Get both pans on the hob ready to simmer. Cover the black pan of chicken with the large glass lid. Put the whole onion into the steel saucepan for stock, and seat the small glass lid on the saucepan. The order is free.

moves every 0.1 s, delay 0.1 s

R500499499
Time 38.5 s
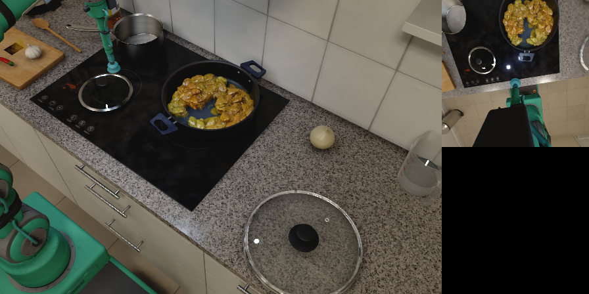C553 R430671440500600500580500441040e386610356

R503500497
R509502494
R519505487
R529508480
R536510474
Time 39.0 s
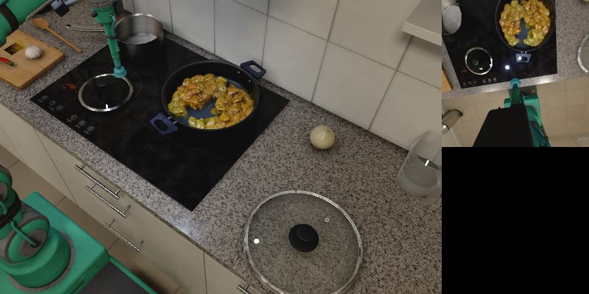C553 R436673436500600500580500441040e386610355

R540511471
R542512470
R543513470
R543512470
R543512470
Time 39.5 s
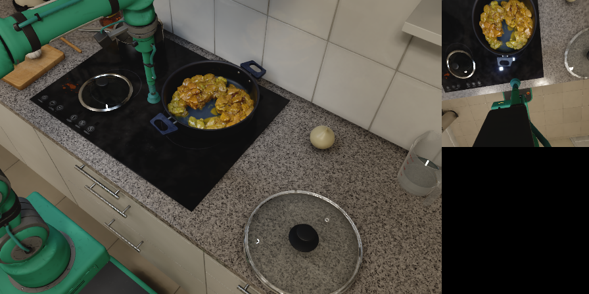C553 R459680420499600501580501441040e388611354

R543512470
R542512470
R542512470
R542513470
R542512470
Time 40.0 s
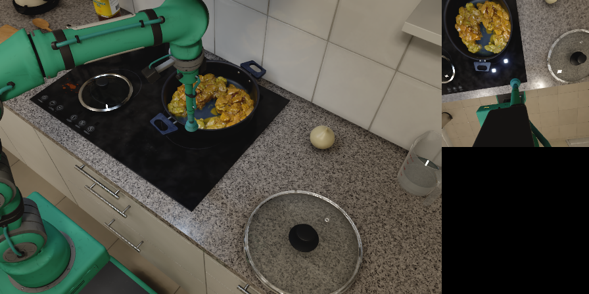C553 R482687403499600501580501441040e397612357

R542512470
R542512470
R543512470
R543512470
R542512470
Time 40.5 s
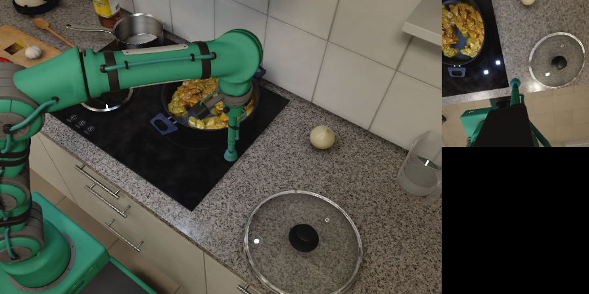C553 R506694387499600501580501441040e413616358

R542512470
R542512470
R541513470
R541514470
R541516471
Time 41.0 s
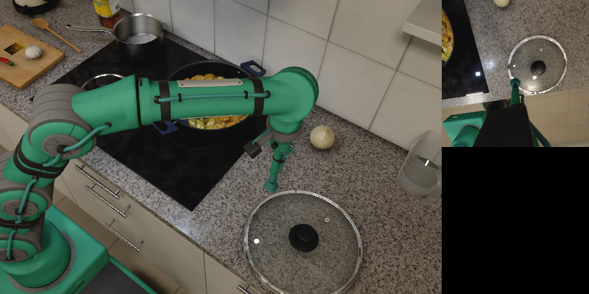C553 R530702370499600500580501441040e433625356

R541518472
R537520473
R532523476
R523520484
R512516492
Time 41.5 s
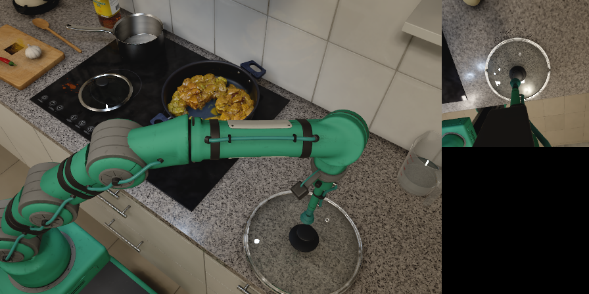C553 R550713356499600500580501441040e454641351

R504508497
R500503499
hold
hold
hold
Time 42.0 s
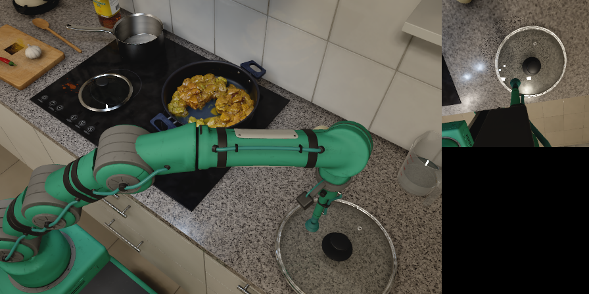C553 R552717355500600500580500441040e456644351

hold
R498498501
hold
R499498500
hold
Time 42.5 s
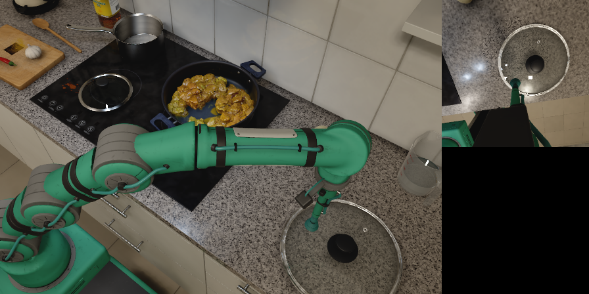C553 R552717355500600500580500441040e456644351

hold
R500499500
R504499499500500498500
R510499497500500496500
R520499494500500493500
R529501492500500491460
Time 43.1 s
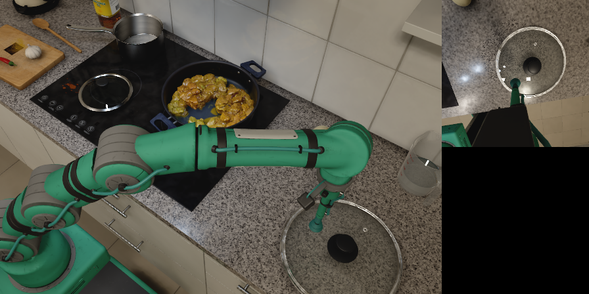C553 R554717354503600500580498441040e456644350

R534503490500500489500
R535505490500500488500
R528510492500500491500
R519515495
R510517498
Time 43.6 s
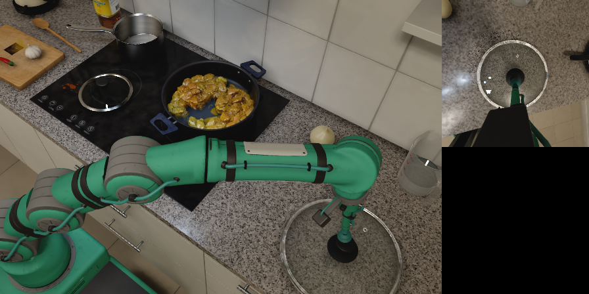C553 R571720350519598500579484441000e460649348

R503515499
R499511500
R499507500
hold
R499500500
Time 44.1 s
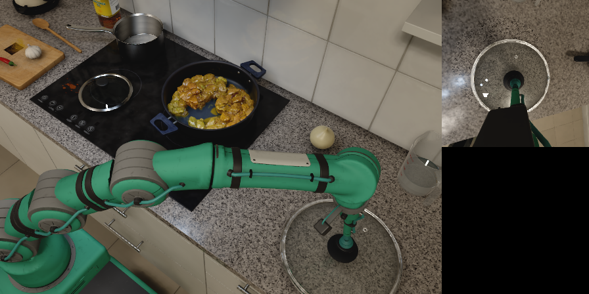C553 R574728349521598500579484441000e462652348

hold
hold
R501493502
R499487504
R497476507
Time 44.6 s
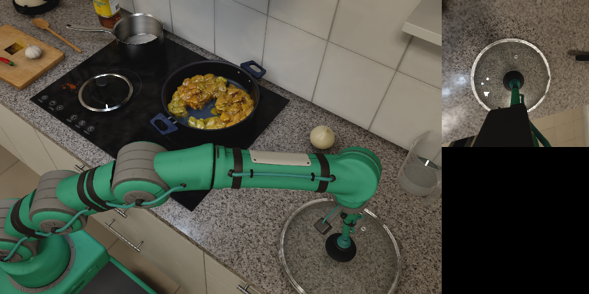C553 R573728350519598500579485441000e463653348

R494466512
R488458519500500500500
R483456526
R479459532
R476466537500500501500
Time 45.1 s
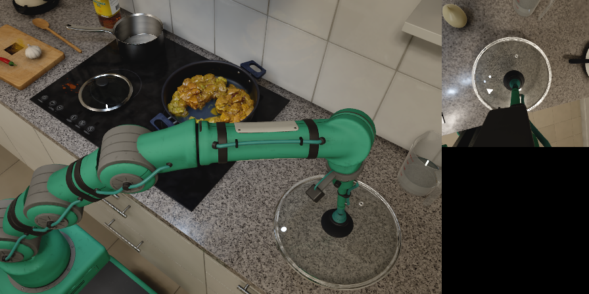C553 R567709359520598500579484441000e457646352

R474474540
R473479542
R471483543
R471487543501500501500
R471491544
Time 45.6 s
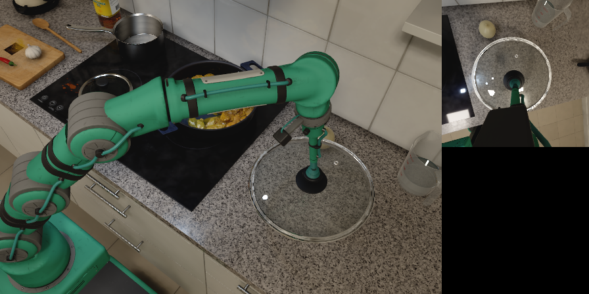C553 R551698382519598500579484440000e445635361

R471494544
R470495545500499501500
R470497544
R470498545
R470497545501500501500
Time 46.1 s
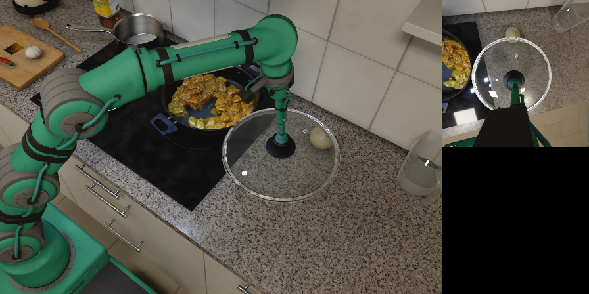C553 R535696406518598500579486441000e434628369

R471497544
R471498544500500501500
R470498544
R470498545501499501500
R471498544501499501500
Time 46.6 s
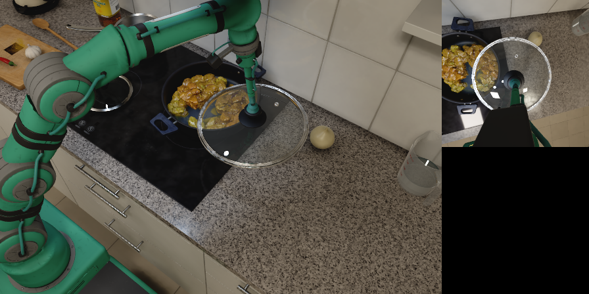C553 R517696431516599499579487440000e426626377

R471498544500500501500
R470498545500500501500
R471498545
R471498544501500501500
R472499543
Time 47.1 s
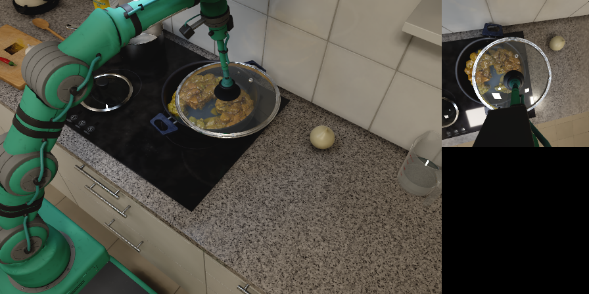C553 R502696453515599499579488441000e422629387

R475501538
R480503530
R488504519
R494505510
R498503504
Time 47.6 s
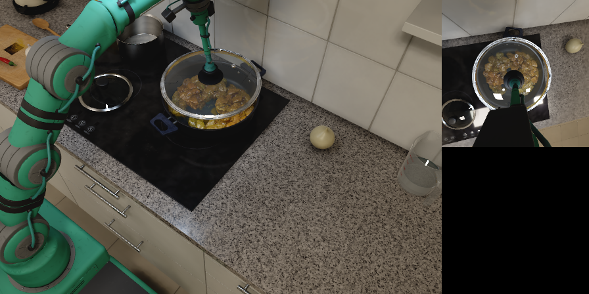C553 R490699472514599500579488440000e420633397

hold
R500497499
hold
R500498500
R501503500500500501500
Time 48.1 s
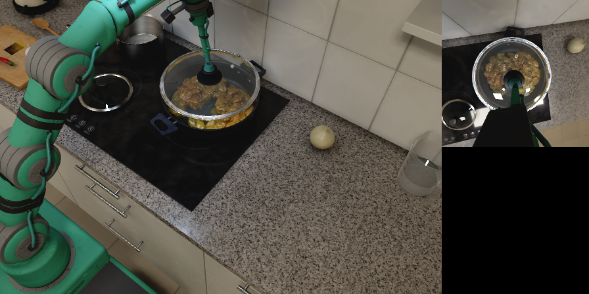C553 R489699472514599500580489440000e420633397

R502508500
R502514499499500501500
R501517499
R501515500
R501508500
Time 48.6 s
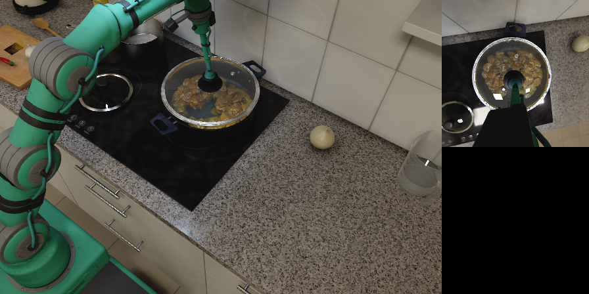C553 R490706472512599499580490440000e421634397

R500505500
R500504500
R500502500
hold
hold
R501501500500500501530
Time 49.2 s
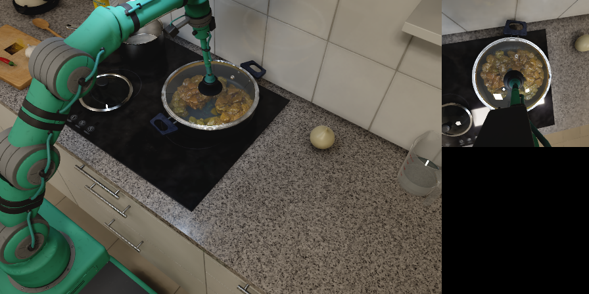C553 R490710472512599499580490440000e421634397

hold
hold
hold
hold
hold
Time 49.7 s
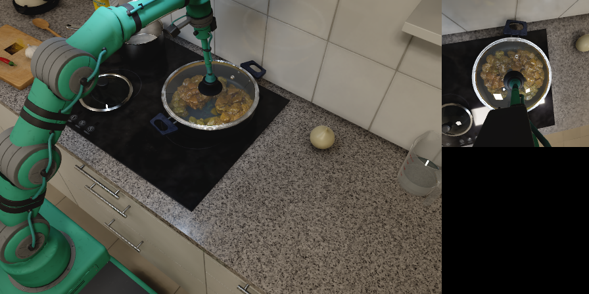C553 R490711472511599499580490440040e421634398

hold
R499498499
R500493499501500499500
R501485498502499499500
R510483492504499499500
R525486482507500498500
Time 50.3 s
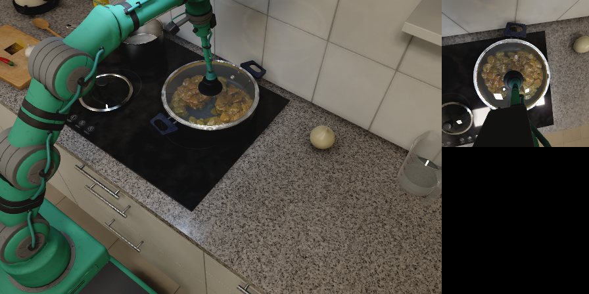C553 R491707472512599502580491441040e421633396

R536493473509500497500
R541499470510500497500
R543504469510499497500
R544506469510499496500
R544506469510500496500
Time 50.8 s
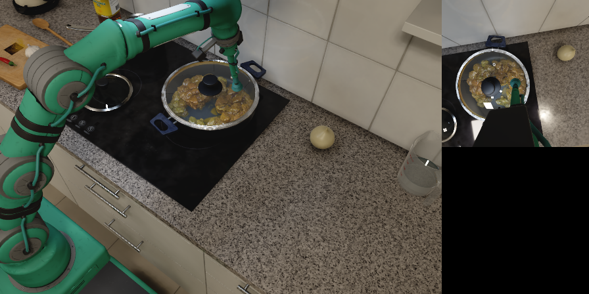C553 R512706457517597519580497441040e424628384

R544507469510500496500
R544507469510499496500
R543507469510499496500
R544507470510500496500
R544508471510500496500
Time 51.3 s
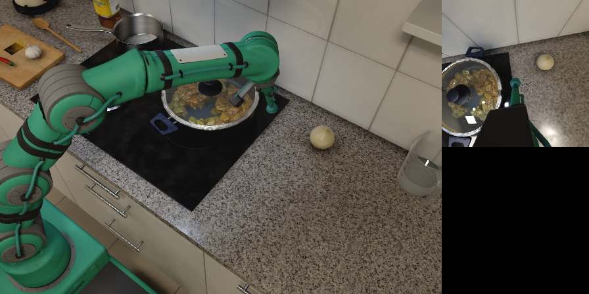C553 R536710441522590537581504442040e432630373

R544510472511500496500
R545510473511500496500
R543512476510500496500
R540515482509500496500
R532515490507500497500
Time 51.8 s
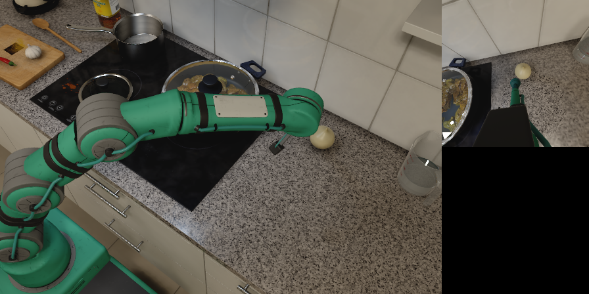C553 R561717427527580553582510444040e446639364

R519513498505500497500
R508507502503500498500
R502502502
hold
Re498493499
